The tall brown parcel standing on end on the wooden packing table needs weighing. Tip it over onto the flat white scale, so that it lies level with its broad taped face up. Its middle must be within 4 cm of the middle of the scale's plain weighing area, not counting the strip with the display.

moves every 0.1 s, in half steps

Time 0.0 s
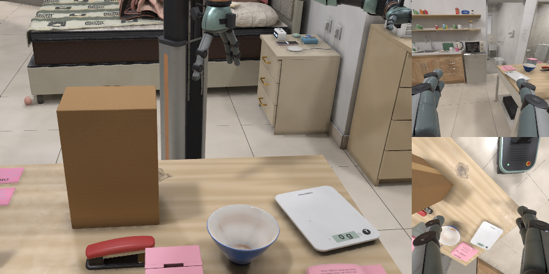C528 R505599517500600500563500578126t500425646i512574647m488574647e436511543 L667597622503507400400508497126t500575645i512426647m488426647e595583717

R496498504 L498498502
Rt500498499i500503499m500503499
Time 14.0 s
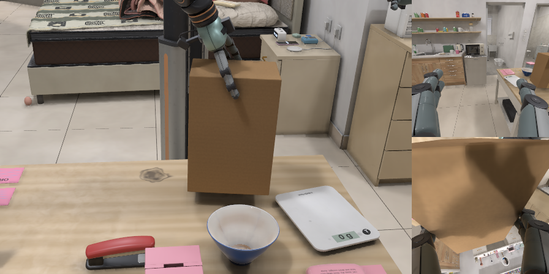C528 R518598501545588518503479598126t500423643i512570648m488569647e439536552 L667581622503507400400508497126t500575645i512426647m488426647e595566718

R583486539500508500500
R583486539500508498500
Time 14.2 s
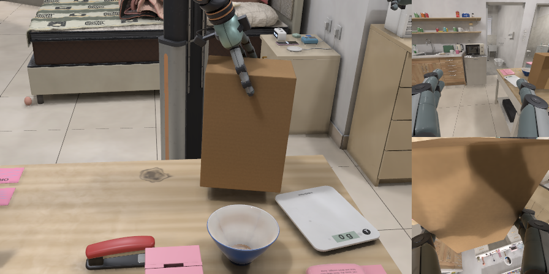C528 R527597505545588517506479598126t500423643i512570648m488568647e444542553 L667581622503507400400508497126t500575645i512426647m488426647e595566718

R582488541500510498500
R582490541500510498500t500520506i500476505m500466503
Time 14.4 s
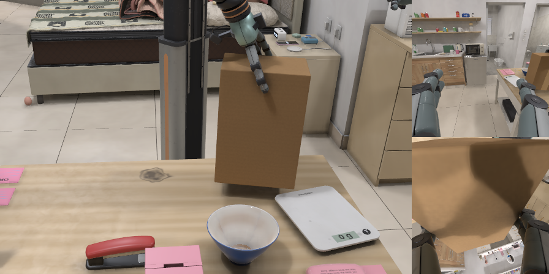C528 R533597508546587515509478597126t500423643i512570648m488568647e449548555 L667581622503507400400508497126t500575645i512426647m488426647e595566718

R582492545500510500500
R580492545500510500500
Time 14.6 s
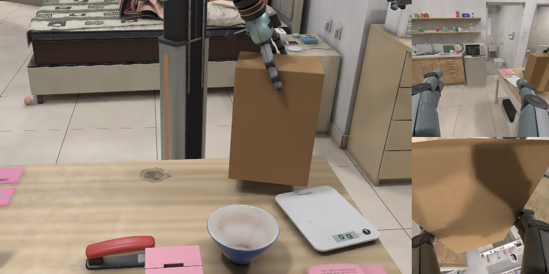C528 R545597513547587513513478597126t500422642i512569648m488567647e456554557 L667581622503507400400508497126t500575645i512426647m488426647e595566718

R580492545500510498500
R578494547500508498500
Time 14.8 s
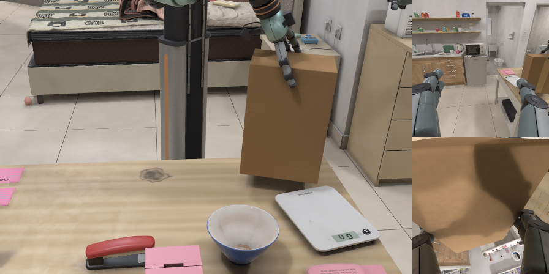C528 R554597518548587512517478596126t500422642i512569648m488567647e464559560 L667581622503507400400507497126t500575645i512426647m488426647e595566718

R576498547500508500500
R574500547500506500500
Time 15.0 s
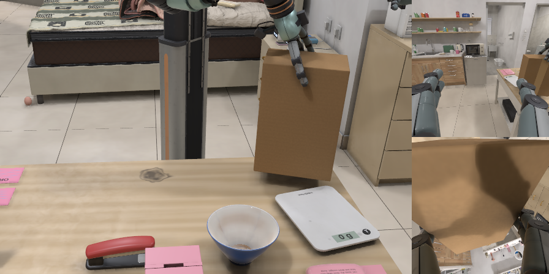C528 R562598522548587511520477595126t500422642i512569648m488567647e472564565 L667581622503507400400507497126t500575645i512426647m488426647e595566718

R568502545498504500500
R560506544500504500500
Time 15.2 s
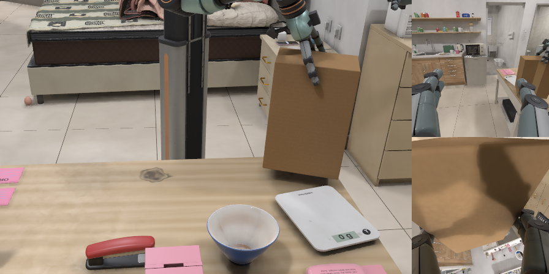C528 R568599526548587510521478595126t500422642i512569648m488567647e480568569 L667581622503507400400507497126t500575645i512426647m488426647e595566718

R549508538
R541512534
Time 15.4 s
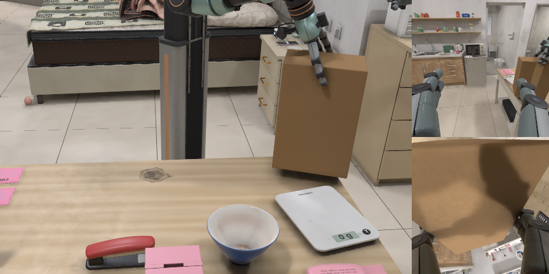C528 R575601531548587510522477595126t500422642i512569648m488567647e486570574 L667581622503507400400507497126t500575645i512426647m488426647e595566718

R529516525t500520507i500479505m500467504
R519518519
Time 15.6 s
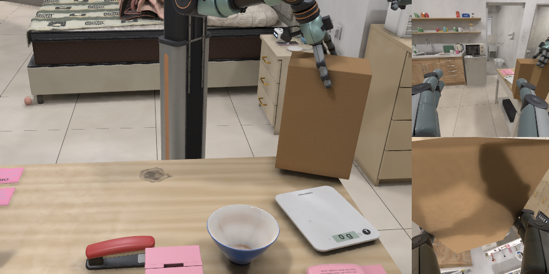C528 R579604533548587510522477595126t500422642i512569648m488567648e490571577 L667581622503507400400507497126t500575645i512426647m488426647e595566718

R510516512498500498500
R502512508
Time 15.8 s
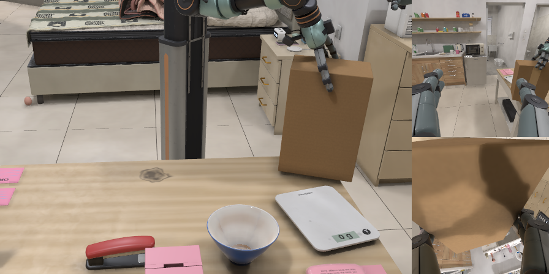C528 R580606534548587510521477595126t500422642i512569648m488567648e491571579 L667581622503507400400507497126t500575645i512426647m488426647e595566718

R498508504
R498506502
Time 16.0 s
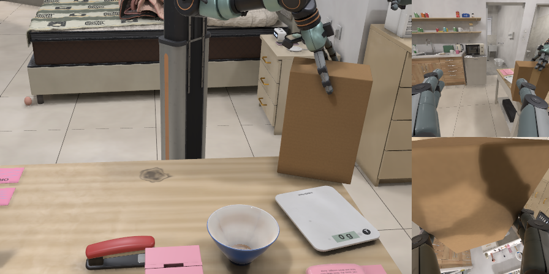C528 R580608534548587510521478595126t500422642i512569648m488567648e491572579 L667581622503507400400507497126t500575645i512426647m488426647e595566718

hold
hold
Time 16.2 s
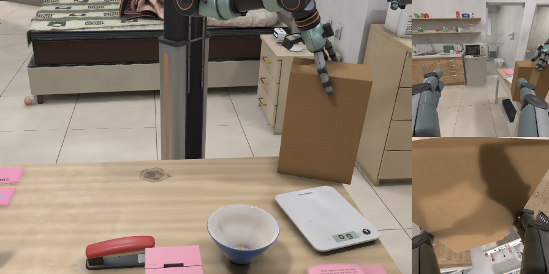C528 R580608534549587510521478595126t500422642i512569648m488567648e491572579 L667581622503507400400508497126t500575645i512426647m488426647e595566718

hold
R498498502
R500502502t500515506i500485504m500474504
Rt500505502i500495502m500491502
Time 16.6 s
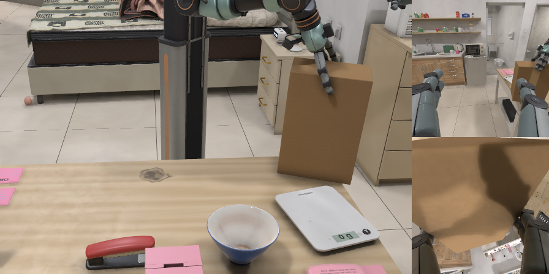C528 R580608534549587510521477595126t500421642i512569648m488567648e492572579 L667581622503507400400507497126t500575645i512426647m488426647e595566718

R498502504t500499500i500501500m500501500
Rt500499500i500501499m500502500
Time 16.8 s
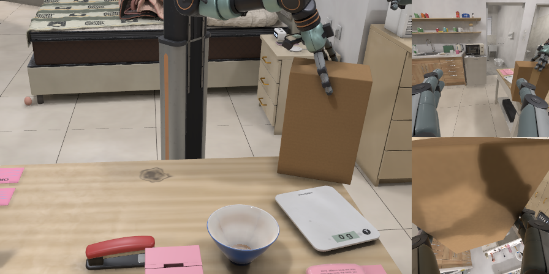C528 R580608534549587510521478595126t500419640i512572647m488570647e492572579 L667581622503507400400508497126t500575645i512426647m488426647e595566718

Rt500498501i500502499m500502500
Rt500498500i500502499m500503500
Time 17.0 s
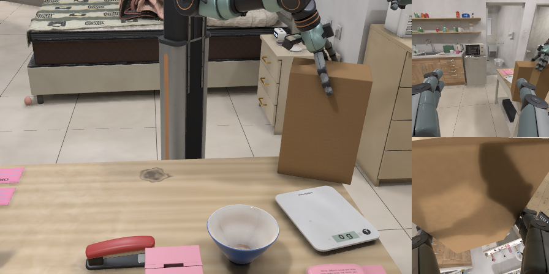C528 R580608534549587509521478595126t500415640i512574646m488572647e492572579 L667581622503507400400507497126t500575645i512426647m488426647e595566718

Rt500494496i500513492m500513493
Rt500488490i500523486m500522487
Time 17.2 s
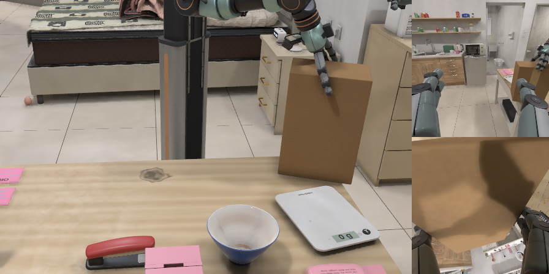C528 R580608534548587509521478595126t500412637i512580643m488578644e492572579 L667581622503507400400507497126t500575645i512426647m488426647e595566718

Rt500484486i500522486m500521486
Rt500488488i500512492m500514491
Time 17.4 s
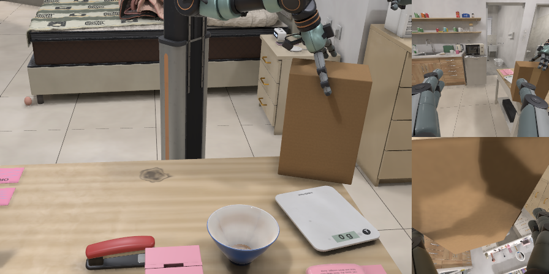C528 R580609534548587509521478595126t500401628i512595634m488592635e492572579 L667581622503507400400507497126t500575645i512426647m488426647e595566718

Rt500497497
Rt500502502
Rt500502503
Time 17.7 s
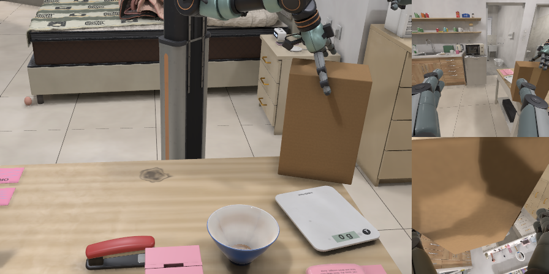C528 R580609535548587510521478595126t500401627i512596632m488596633e492572580 L667581622503507400400507497126t500575645i512426647m488426647e595566718

hold
hold
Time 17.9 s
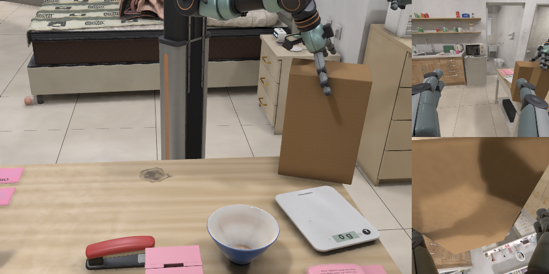C528 R580609534548587510521478595126t500403630i512596632m488597633e492572580 L667581622503507400400507497126t500575645i512426647m488426647e595566718

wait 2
R498496500
hold
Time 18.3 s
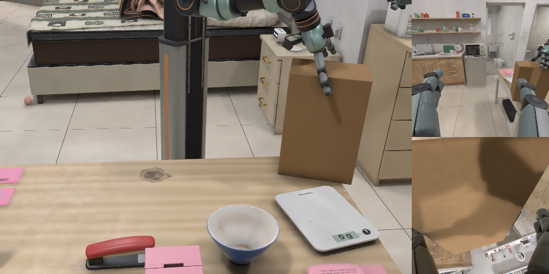C528 R580609534548587510521478595126t500403630i512596632m488597633e492572579 L667581622503507400400507497126t500575645i512426647m488426647e595566718

hold
hold
R496496500500500498500
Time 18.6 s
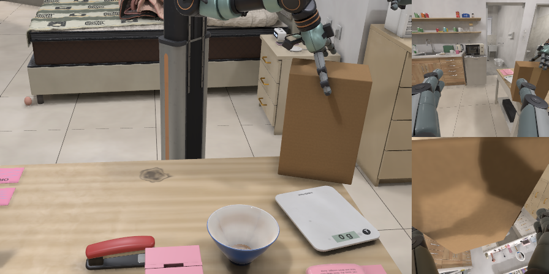C528 R580608534548587509521478595126t500403630i512596632m488597633e492572579 L667581622503507400400507497126t500575645i512426647m488426647e595566718

R492496500498500494500
R488498500496500490500
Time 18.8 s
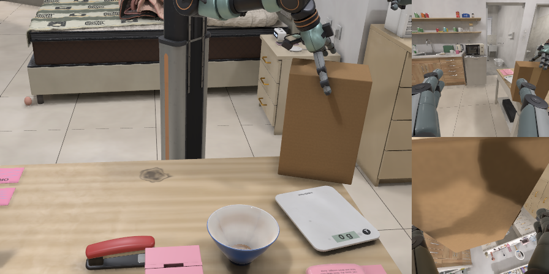C528 R580608534550586509521478595126t500403630i512596632m488597633e490572579 L667581622503507400400507497126t500575645i512426647m488426647e595566718

R486496497495500486500
R486492495495498482500
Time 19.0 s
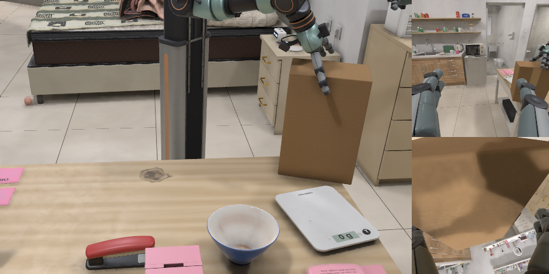C528 R579608534554584507520479596126t500403630i512596632m488597633e486573580 L667581622503507400400507497126t500575645i512426647m488426647e595566718

R486494497493496478500
R486494495493496474500
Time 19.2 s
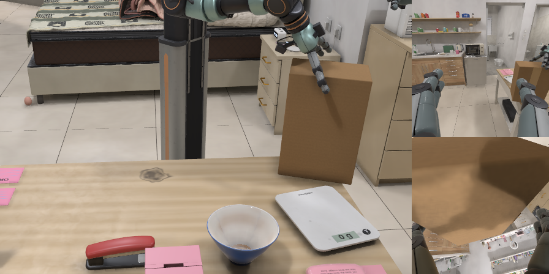C528 R578607533560579506517480596126t500403630i512596632m488597633e481573580 L667581622503507400400507497126t500575645i512426647m488426647e595566718

R484492495491496470500
R486488497491496466500
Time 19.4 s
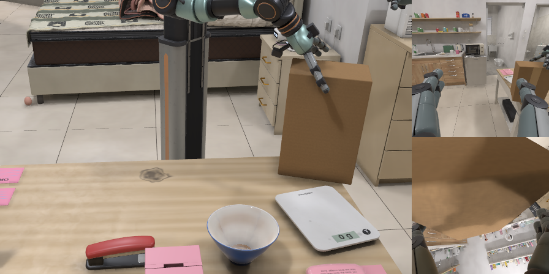C528 R576606533568573505513481597126t500403630i512596632m488597633e475573580 L667581622503507400400507497126t500575645i512426647m488426647e595566718

R486486499492494462500
R488484500492496462500
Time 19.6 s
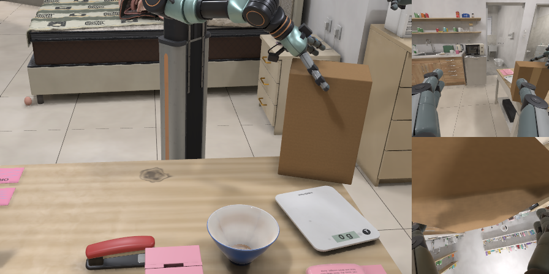C528 R576605533578563504509483598126t500403630i512596632m488597633e468572580 L667581622503507400400507497126t500575645i512426647m488426647e595566718

R490486502492498462500
R490486504492500462500
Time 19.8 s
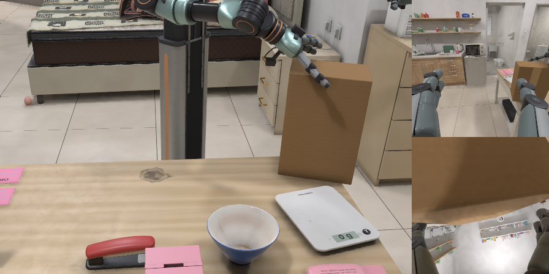C528 R575603532586552503506485599126t500403630i512596632m488597633e462572581 L667581622503507400400508497126t500575645i512426647m488426647e595566718

R490486504493502462500
R490484504493504462500
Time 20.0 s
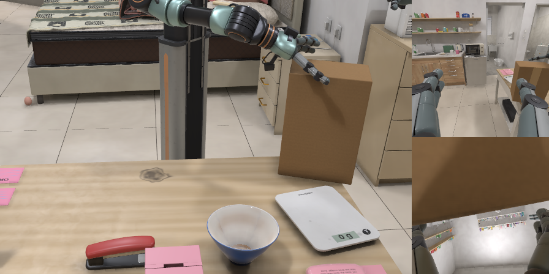C528 R574601533592539501504487599126t500403630i512596632m488597633e459571582 L667581622503507400400507497126t500575645i512426647m488426647e595566717

R490484506492506462500
R490484510492508462500
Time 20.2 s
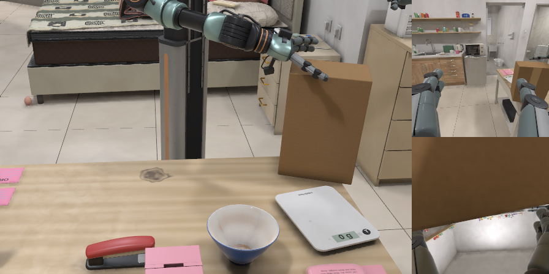C528 R573600533596529499504488599126t500403630i512596632m488597633e456572584 L667581622503507400400507497126t500575645i512426647m488426647e595566717

R488484510491510464500
R486482509491512466500
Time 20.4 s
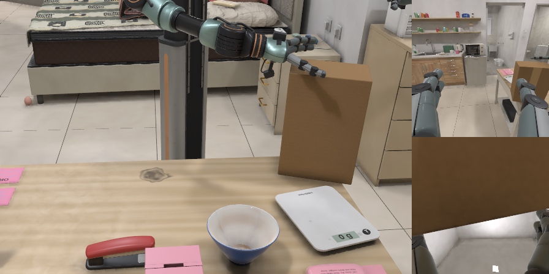C528 R572598534599513494507491599126t500403630i512596632m488597633e455572588 L667581622503507400400507497126t500575645i512426647m488426647e595566717

R484482511489514466500
R479482513489516466500
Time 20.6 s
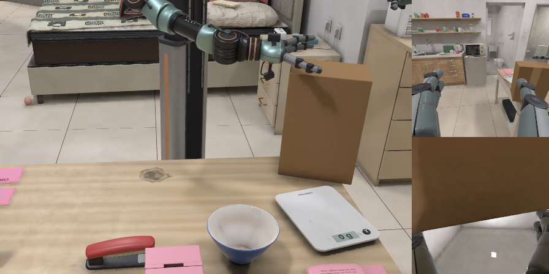C528 R570596534599500489511494599126t500403630i512596632m488597633e454573591 L667581622503507400400507497126t500575645i512426647m488426647e595566717

R475482515489518466500
R469482515487518469500
